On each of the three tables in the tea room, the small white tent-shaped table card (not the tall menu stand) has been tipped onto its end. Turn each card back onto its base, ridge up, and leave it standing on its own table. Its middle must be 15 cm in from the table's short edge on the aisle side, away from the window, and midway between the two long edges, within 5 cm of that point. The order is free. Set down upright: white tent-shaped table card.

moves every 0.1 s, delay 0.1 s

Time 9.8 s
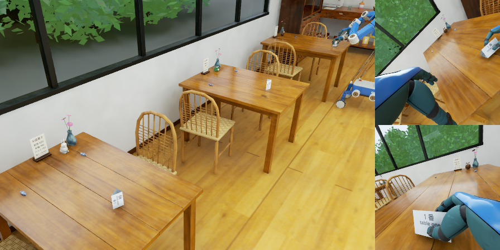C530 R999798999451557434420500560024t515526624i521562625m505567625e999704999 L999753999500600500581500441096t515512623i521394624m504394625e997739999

R501510499
R500508499501500502500t501508499i500495499m500497499
R500504499t500503500i500498500m500499500
R501502498500500500500t500499500i500501500m500501500
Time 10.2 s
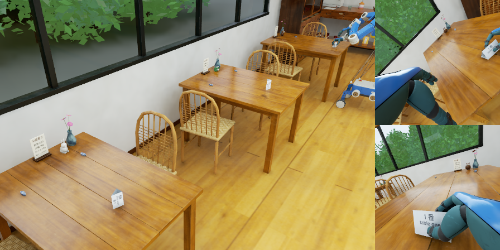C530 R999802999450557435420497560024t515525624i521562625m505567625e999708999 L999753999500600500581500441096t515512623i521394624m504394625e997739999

Rt500497500i500503500m500503500
Rt500495500i500505500m500505500
Rt500486500i500518500m500513500
Rt500490500i500516500m500510500
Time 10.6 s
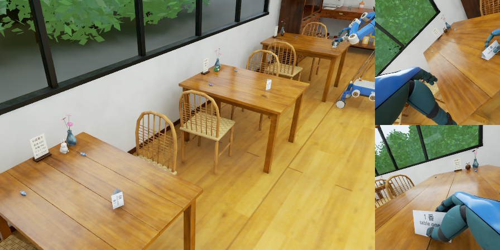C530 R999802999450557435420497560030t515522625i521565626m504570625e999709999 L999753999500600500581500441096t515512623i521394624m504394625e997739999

Rt501494500i500511500
hold
hold
R500498499
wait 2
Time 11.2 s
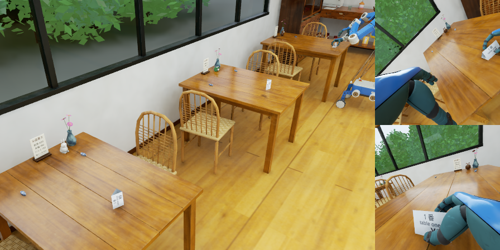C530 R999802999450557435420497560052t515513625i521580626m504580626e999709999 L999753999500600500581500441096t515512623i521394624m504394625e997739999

hold
Re506506500
Re513509499
Re515511499
R501496499e514509499
R501488499e514500501
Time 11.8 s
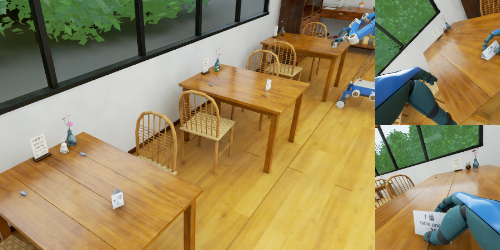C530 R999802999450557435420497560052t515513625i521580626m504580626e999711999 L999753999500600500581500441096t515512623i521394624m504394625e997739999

R501477499501500500500e515488504
R503469499505500496500
R505466497510500492500
R506466496514500490500
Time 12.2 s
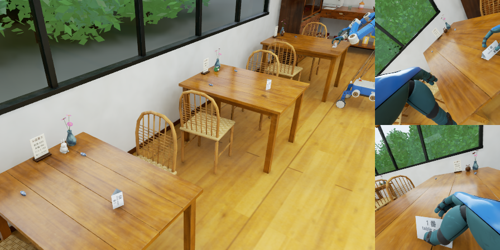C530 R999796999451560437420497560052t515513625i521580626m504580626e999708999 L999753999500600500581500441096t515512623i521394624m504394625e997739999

R508469495515500489500
R510472494515499489500
R512475495514499489500
R512475496514500489500
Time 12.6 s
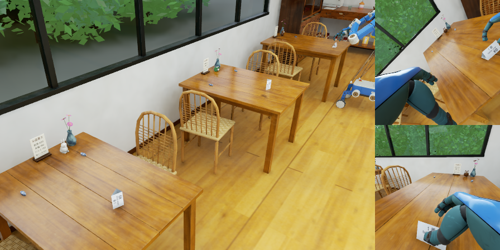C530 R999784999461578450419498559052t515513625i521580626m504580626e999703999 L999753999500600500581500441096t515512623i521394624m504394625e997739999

R513475497515500489500
R515475496516500488500
R518476495516500488500
R520478494516500488500
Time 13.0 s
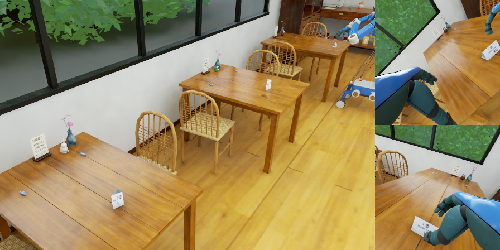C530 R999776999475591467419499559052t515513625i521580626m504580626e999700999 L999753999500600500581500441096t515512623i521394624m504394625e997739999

R521481494516500488500
R522482494516500488500
R523484494516500488500
R518488495513500490500
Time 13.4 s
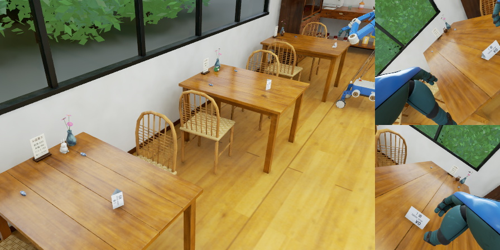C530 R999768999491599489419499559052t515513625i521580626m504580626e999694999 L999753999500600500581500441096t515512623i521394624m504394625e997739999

R510493497507500494500
hold
hold
hold
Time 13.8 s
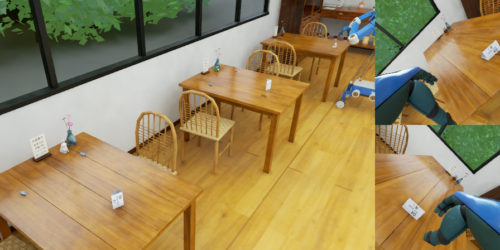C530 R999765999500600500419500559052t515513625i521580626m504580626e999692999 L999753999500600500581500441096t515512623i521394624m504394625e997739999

hold
hold
B500501500
B500503500
B500507500
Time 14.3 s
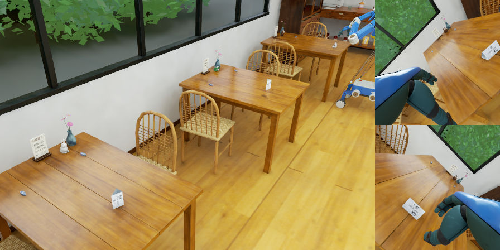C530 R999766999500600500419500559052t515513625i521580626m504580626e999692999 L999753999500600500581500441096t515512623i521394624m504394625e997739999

B500510500
B500514500
B500517500
B500521500
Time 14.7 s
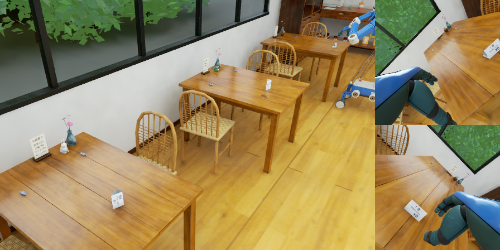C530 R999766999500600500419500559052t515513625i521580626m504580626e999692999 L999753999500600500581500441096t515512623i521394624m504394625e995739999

B500523499
B500527499
B500530500
B499533500
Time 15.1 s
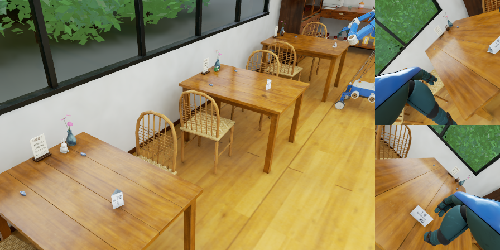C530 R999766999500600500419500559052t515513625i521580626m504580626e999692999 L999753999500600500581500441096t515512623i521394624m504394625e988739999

B499536500
B500539499
B500542499
B500544500
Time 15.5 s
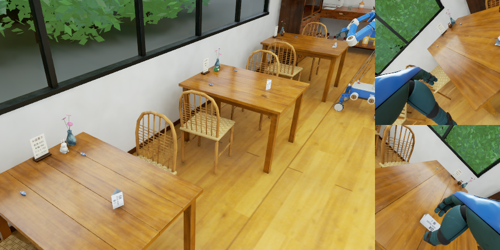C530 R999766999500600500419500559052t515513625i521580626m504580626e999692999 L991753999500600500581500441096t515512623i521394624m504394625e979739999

B500547500
B500551499
B499554499
B499555499
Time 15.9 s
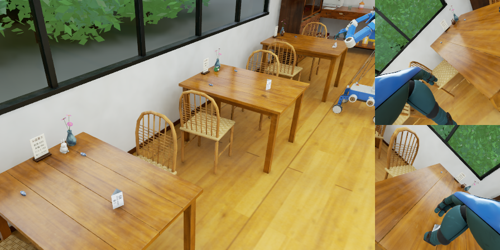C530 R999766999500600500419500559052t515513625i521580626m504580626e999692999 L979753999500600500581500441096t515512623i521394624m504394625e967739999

B500558500
B500560500
B500562499
B500563499
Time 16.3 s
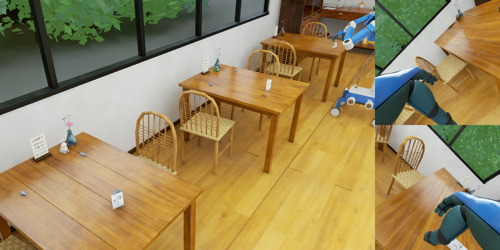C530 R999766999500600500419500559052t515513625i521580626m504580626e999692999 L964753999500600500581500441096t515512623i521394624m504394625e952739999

B499566499
B499567499
B500568499
B500571499
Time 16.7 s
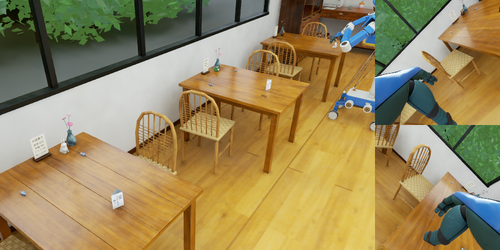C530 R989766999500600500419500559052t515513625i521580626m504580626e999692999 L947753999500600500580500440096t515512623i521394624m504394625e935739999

B499571499
B499572500
B500573500
R501498499 B500574499
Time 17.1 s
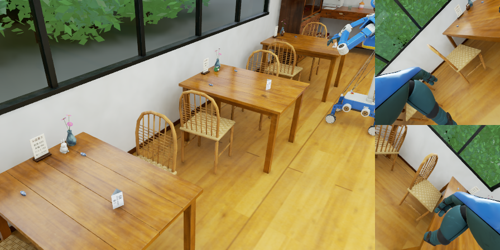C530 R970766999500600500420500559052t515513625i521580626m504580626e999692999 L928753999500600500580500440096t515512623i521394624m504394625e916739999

B500574499
B499575499
B499575499
B499575499
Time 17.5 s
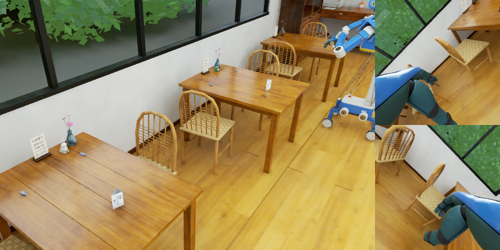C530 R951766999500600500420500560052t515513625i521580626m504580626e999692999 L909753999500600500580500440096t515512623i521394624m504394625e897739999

B500577499
B500575499
B500575499
B499575499
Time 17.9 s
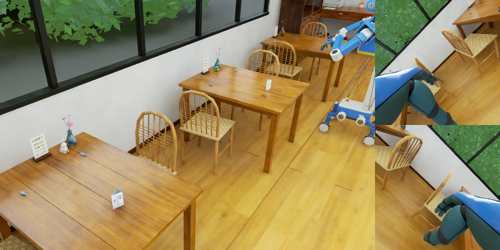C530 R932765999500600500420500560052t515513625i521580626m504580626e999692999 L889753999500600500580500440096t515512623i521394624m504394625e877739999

B499574499
B500573500
B500572500
B499571499
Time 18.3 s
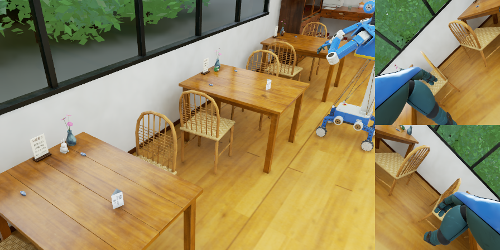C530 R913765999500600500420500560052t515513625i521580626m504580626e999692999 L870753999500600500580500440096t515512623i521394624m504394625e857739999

B499570499
B500569499
B500568499
B500565499
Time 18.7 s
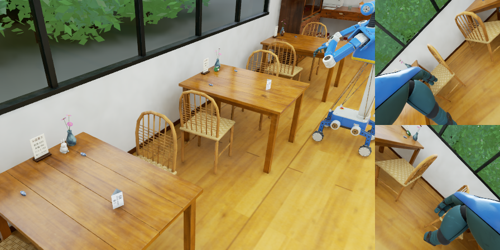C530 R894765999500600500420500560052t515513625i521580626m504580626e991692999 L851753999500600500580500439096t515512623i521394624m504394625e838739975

B499563499
B499561500
B500560500
B500558499
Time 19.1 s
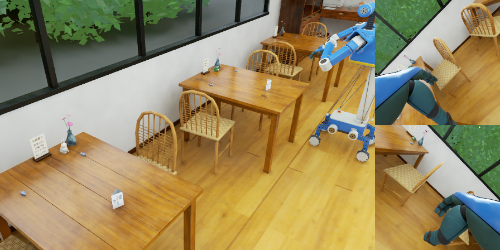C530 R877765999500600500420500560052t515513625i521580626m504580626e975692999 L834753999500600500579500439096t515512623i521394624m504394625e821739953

B500555499
B500552500
B500550500
B499547499
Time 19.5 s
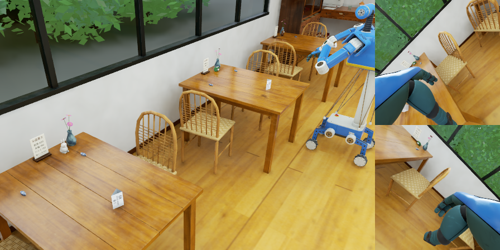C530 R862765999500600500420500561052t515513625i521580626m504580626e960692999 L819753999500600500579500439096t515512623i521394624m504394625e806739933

B499545499
B500542499
B500539500
B500535500
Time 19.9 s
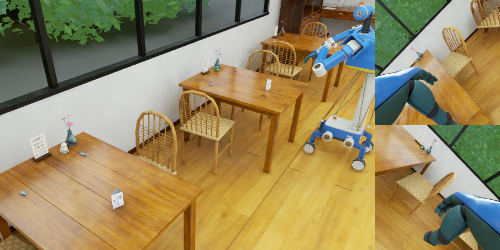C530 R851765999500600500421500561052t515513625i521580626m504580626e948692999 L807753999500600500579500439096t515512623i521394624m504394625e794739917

B500532500
B500530499
B500527499
B500523500
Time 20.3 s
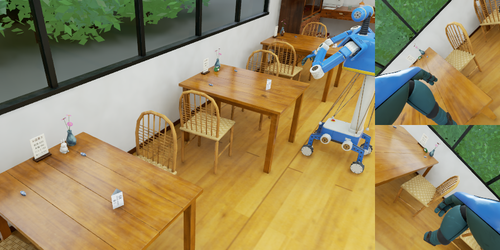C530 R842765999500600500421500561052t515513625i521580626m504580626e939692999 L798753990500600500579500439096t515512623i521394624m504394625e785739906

B499520500
B499517500
B500514500
B500510500
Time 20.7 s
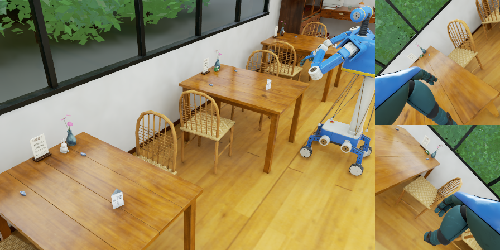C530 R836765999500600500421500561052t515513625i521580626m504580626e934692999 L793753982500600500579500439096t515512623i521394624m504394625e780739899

B500506500
hold
hold
hold
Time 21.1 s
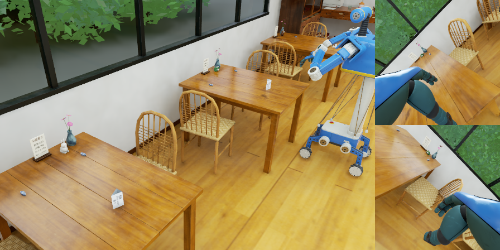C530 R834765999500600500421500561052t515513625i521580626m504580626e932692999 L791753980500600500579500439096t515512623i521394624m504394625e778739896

B500503500
B500510500
B499518500
B499526501
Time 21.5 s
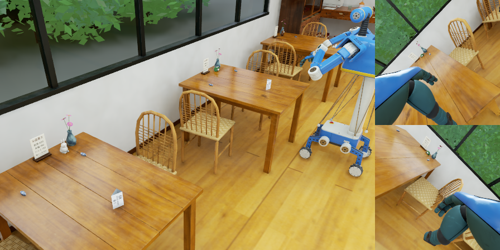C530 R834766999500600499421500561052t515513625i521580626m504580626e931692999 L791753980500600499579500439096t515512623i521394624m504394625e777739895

B499534501
B499541501
B498548501
B498553501
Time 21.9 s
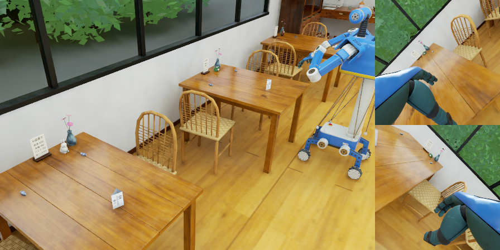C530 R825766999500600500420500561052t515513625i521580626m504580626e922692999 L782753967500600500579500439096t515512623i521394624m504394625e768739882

B498559502
B498563502
B497565502
B497568502
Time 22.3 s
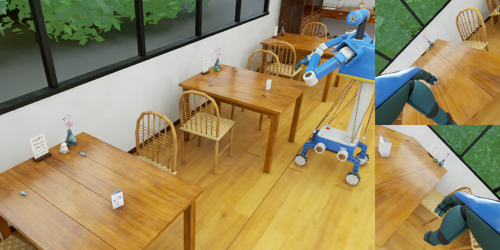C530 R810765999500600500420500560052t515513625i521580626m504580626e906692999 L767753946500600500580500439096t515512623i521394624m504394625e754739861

B497569502
B498570502
B498569502
B498568502
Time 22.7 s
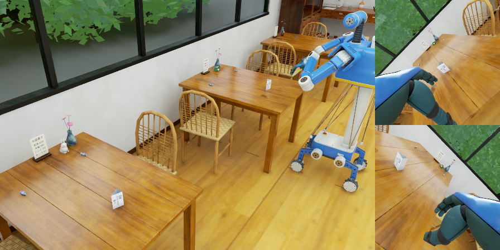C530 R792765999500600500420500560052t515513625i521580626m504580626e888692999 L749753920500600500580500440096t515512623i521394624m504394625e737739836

B497565501
B497561501
B498556502
B498549502
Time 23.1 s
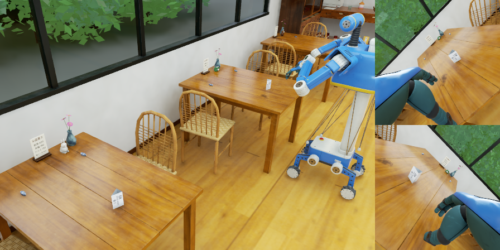C530 R774765976500600500420500560052t515513625i521580626m504580626e872692985 L732753896500600500580500440096t515512623i521394624m504394625e720739812

B498544501
B499537501
B499530501
B499521501
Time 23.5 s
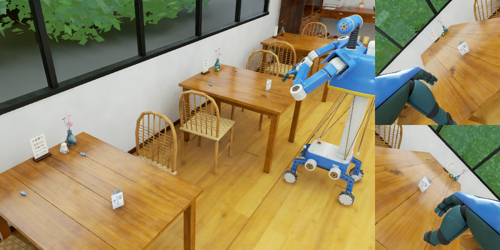C530 R762765959500600500419500559052t515513625i521580626m504580626e860692969 L721753879500600500580500441096t515512623i521394624m504394625e709739795

B500513500
B500506500
hold
hold
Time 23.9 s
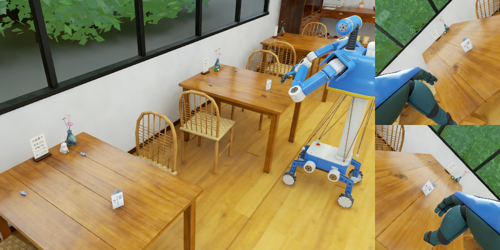C530 R759765954500600500419500559052t515513625i521580626m504580626e856692964 L717753873500600500581500441096t515512623i521394624m504394625e706739790

hold
hold
hold
hold
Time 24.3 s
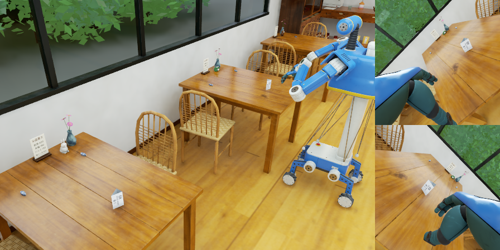C530 R759766955500600500419500559052t515513625i521580626m504580626e856692964 L718753874500600500581500441096t515512623i521394624m504394625e706739790

hold
hold
R486499501502500499500
R470499504504500497500
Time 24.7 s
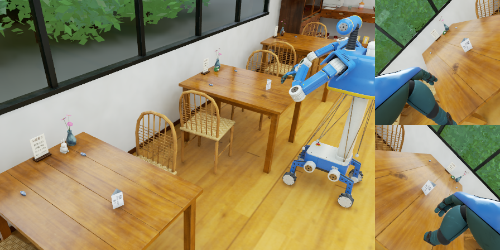C530 R759765955500600500419500559052t515513625i521580626m504580626e856692964 L717753874500600500581500441096t515512623i521394624m504394625e706739790

R456500506506500496500
R450501507508500495500
R447501507508499495500
R447500507508499495500
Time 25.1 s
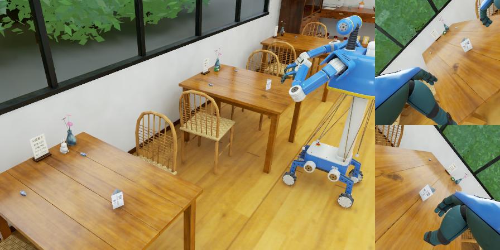C530 R741766958506599508419500559052t515513625i521580626m504580626e840700966 L717753874500600500581500441096t515512623i521394624m504394625e706739790

R448502507508500495500
R448503507508500495500
R449505507508500495500
R449506507508500496500
